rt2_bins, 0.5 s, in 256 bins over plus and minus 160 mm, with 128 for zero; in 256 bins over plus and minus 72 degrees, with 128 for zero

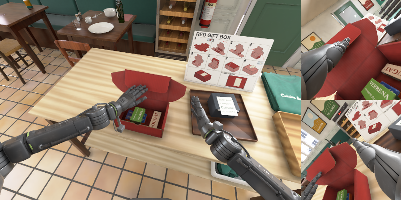R 465 -134 956, 48 87 -8, 86 -49 -16, 25, tips 47 87 63, 23 121 81, 4 129 86, -15 122 82, -33 103 72. L 525 60 906, 44 -36 -83, -63 53 -57, 24, tips 47 -87 62, 23 -120 81, 3 -127 88, -15 -120 84, -33 -103 71. Base. Head 0 50. Camera 128 0 1418, 64 0 -77, 0 -100 0

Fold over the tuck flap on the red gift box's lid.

0 128 128 128 128 128 128 175 128 128 128 128 128 128 128 128 128 128 128 128 128 127 129 72 145 143 126 129 128 179 128 128 128 128 128 128 128 127 126 128 127 127 128 128 128 128 128 128 128 128
